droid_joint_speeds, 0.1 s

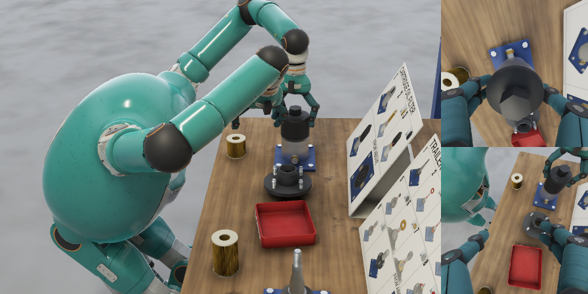R joints 145 79 -78 107 147 -85 37, 387 -91 250, -26 49 -83, 88 48 0, 85, tips 0 -52 145, 12 50 147, -12 50 147. L joints -14 141 65 109 -56 83 49, 437 190 130, 1 0 -100, 99 -16 1, 76, tips 0 49 145, 12 -44 146, -12 -45 146. Torso joints 307. Base. Camera 683 -1380 870, -26 85 -46, 96 27 -5

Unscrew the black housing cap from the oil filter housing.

[0.02, -0.01, 0.01, -0.02, 0.00, -0.01, 0.01, 0.32, 0.000, 0.000, 0.000, 0.000, 0.000, 0.000, 0.000, 0.000, 0.000, 0.24, 0.07, -0.28, -0.01, 0.12, -0.08, 2.12, 0.51, 0.000, 0.000, 0.000, 0.000, 0.000, 0.000, 0.000, -0.012, 0.001, -0.007, 0.000, 0.000, 0.00]
